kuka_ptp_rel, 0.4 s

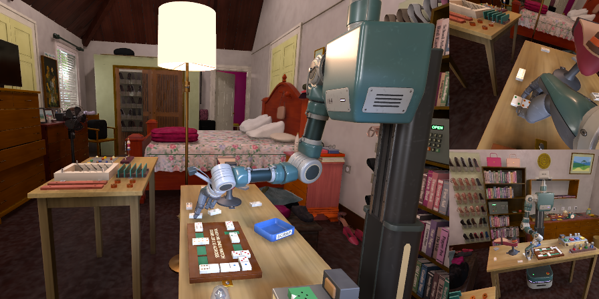R joints 2 11 -21 93 -33 -85 119, 488 -220 817, 40 -1 -92, 2 -100 2, 10, tips 15 29 124, 15 63 125, 6 44 73, -10 40 64, -21 39 58. Torso joints 836. Base. Camera 411 699 1217, -2 -99 -17, -100 2 3

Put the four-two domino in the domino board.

PTP_REL {A1 0.18, A2 0.96, A3 -0.60, A4 2.45, A5 1.03, A6 -2.09, A7 -0.85}
GRIP(0.0)
SET_thumb({thumb_x -0.1, thumb_y 2.0, thumb_z 0.2})
SET_index({index_x -0.2, index_y -1.2, index_z 0.1})
SET_middle({middle_x 0.1, middle_y 0.2, middle_z -2.6})
SET_ring({ring_x 0.1, ring_y -0.1, ring_z -3.2})
SET_little({little_x 0.4, little_y 0.7, little_z -2.7})
